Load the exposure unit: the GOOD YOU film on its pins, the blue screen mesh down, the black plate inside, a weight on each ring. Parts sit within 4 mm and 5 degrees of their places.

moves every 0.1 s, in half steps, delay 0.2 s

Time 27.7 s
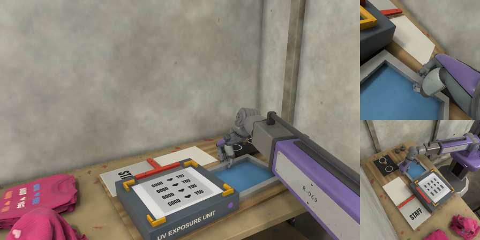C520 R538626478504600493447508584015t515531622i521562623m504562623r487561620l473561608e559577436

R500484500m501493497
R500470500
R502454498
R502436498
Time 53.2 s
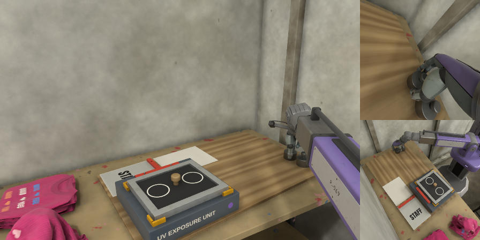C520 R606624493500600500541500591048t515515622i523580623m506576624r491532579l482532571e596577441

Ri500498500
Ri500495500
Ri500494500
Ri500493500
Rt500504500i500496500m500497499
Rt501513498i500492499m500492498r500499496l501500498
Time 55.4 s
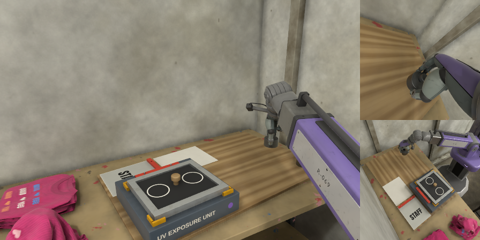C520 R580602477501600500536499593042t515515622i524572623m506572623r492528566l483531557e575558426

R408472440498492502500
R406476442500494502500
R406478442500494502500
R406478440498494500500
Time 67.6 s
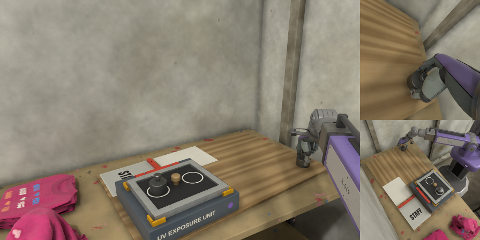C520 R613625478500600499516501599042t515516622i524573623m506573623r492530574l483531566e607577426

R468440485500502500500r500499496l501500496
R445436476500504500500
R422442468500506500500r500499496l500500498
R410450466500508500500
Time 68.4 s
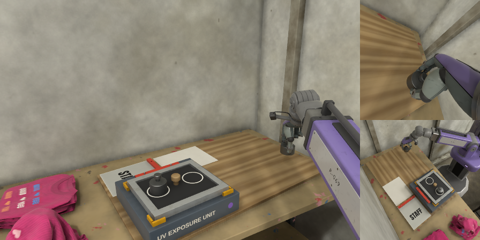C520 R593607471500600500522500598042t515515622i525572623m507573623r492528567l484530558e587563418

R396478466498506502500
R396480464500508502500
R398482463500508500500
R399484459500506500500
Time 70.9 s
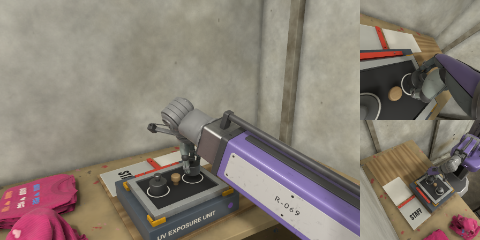C520 R504600431500600500541500591042t516516622i525573623m507573623r492528564l483531556e513557388

R502506498t503525494i497485497m499488496
R502518498
R502520498
R504514501
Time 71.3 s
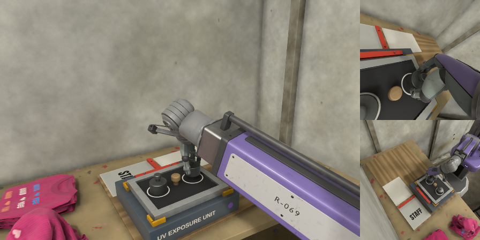C520 R504602431500600500541500591042t516516622i524573623m506573623r492528564l483531556e514558388

R504506501
hold
R502496498
hold
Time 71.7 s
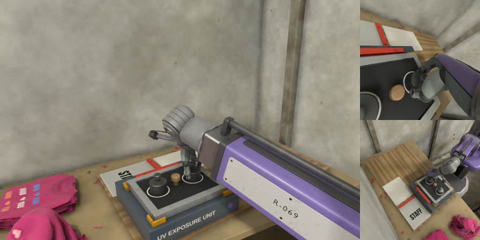C520 R505605431500600500541500591042t517515622i523573623m506573623r492528564l483531556e514562387

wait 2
R500498500t500513498i499493499m500494499r500500499
Rt501500500i500501500m500500499r500500499
R502496500t500499500m500501500r499500500
R502494498r499500500
R502492498t500499500i500501500m500501500r500500499
R502488500r500500499
R502472500t500495500i500505500m500505500r501500500l500500501
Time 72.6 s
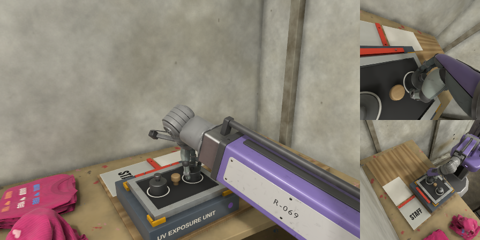C520 R505605431500600500541500591046t517514622i523575623m506575623r492528565l483531556e514561387

R502450500t499494500i500509500m500509500r500501506l499500505
R500426500t499493500i500511500m500511500l500499507
R498410498t499492499i500511499m500511500r499503507l499501507
R484408487t499491500i500510499m501511500r499502508l500501507
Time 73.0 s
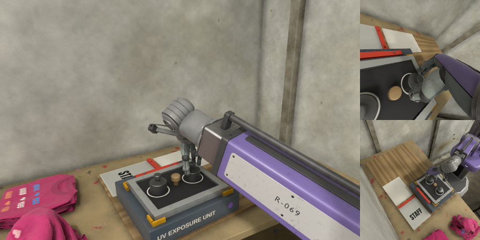C520 R505599431500600500541500591055t517509622i524580623m506579623r493528566l483531557e514556388

R465412475t499490500i500510498m501511500
R447432460t500490500i500510497m500512500l500501506
R433452450t500491500i500510497m500511500r500500502
R423468444i500507498m500508500
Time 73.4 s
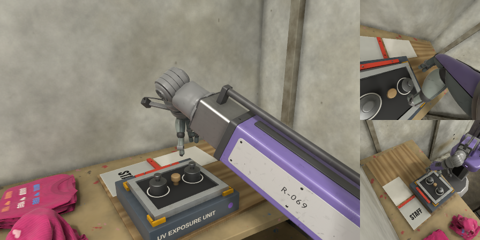C520 R502582429500600500541500591076t515501622i524592622m506592623r492531575l482531565e509540386

R425480444l500501502
R436488452
R453494465
R475498480
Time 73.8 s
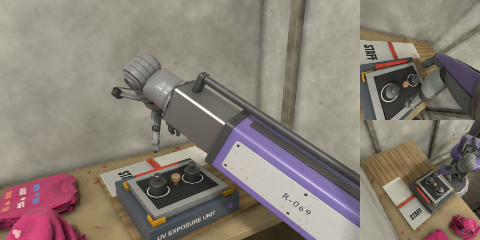C520 R487572418501600500541500591093t515490622i524603619m506604623r492531578l482532570e495533378

hold
hold
hold
hold
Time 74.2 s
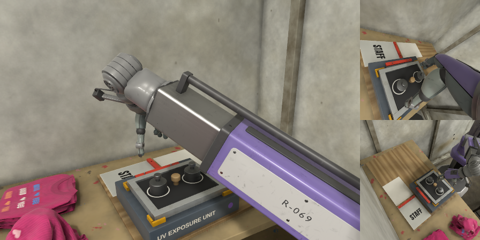C520 R478571412501600500542500591093t515490622i524603619m506605623r492531578l482532570e489533374

hold
hold
hold
hold
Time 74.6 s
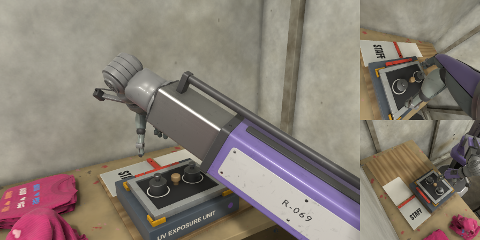C520 R478571412500600500541500591093t515490622i524603619m506605623r492531578l482532570e489533374

hold
hold
hold
hold
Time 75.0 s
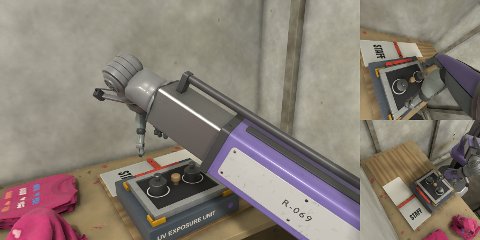C520 R478571412500600500541500591093t515490622i524603619m506605623r492531578l482532570e489533374

done
